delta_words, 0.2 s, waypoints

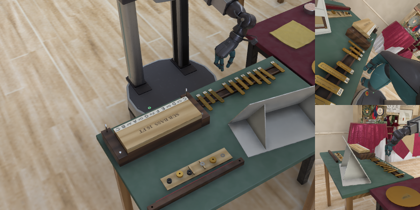R 229 1238 1455, -1 100 -1, -89 -1 -45, 20, tips 15 30 122, 23 65 123, 6 65 123, -9 31 78, -18 32 71. Base. Camera 1334, -5 71 70, 100 7 0

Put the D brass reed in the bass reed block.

R right 49 down 10 away 22 tipaway 1 ccw 1 open 1t500499500i500500500m500501500r500500500l500500500 B500500500
